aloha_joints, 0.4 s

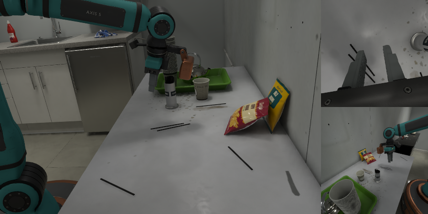R joints -39 -5 112 15 82 21, 412 361 147, -29 10 -95, -23 96 17, 28. Camera 857 -414 431, -44 81 -38, 89 44 -11
[-0.683, -0.079, 1.960, 0.266, 1.432, 0.366, 0.26]

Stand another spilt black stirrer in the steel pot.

[-0.697, -0.193, 2.124, 0.091, 1.167, 0.200, 0.26]
